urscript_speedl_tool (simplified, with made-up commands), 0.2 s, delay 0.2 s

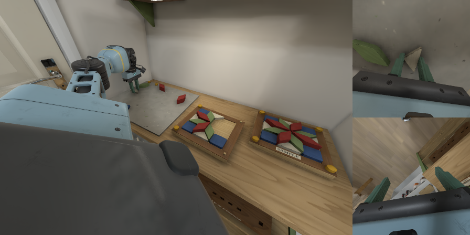R 293 141 -111, 0 100 0, -37 0 93, 110. L -269 356 735, 1 100 1, -48 1 -88, 32. Base. Head 68 39. Camera 1202, 0 63 78, 100 0 0

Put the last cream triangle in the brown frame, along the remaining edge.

right: speedl(in_tool([0.000, 0.000, 0.000, 0.00, 0.00, 0.00]), a=5)
right: rq_move(0)
left: speedl(in_tool([0.007, 0.001, -0.092, 0.00, 0.00, 0.00]), a=5)
left: rq_move(202)
set_base([0.000, 0.000, 0.00])
set_head([0.00, 0.00])
